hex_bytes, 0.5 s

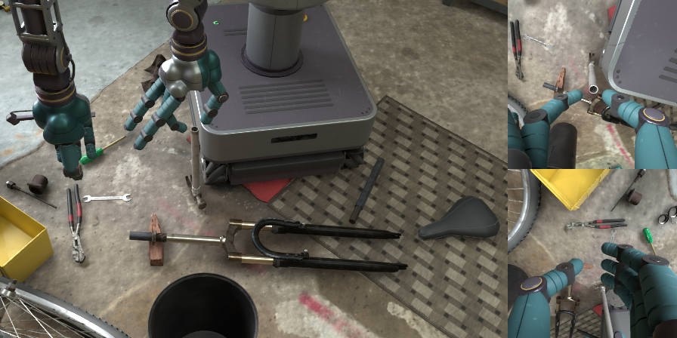R -381 1101 930, 0 100 2, -21 -2 98, 36, tips 0 -34 232, 37 30 235, 0 31 235, -37 31 235. L -89 1060 1058, 3 100 1, 89 -3 46, 40, tips 0 36 232, 37 -164 206, 0 -33 235, -37 -164 206. Camera 1402, 5 76 65, 100 -7 0

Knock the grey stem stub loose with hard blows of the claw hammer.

801801800800800801D1680080080080080080080080080080080080082A7F697B7267FD7E7CC6800800800800800800800800800800800800
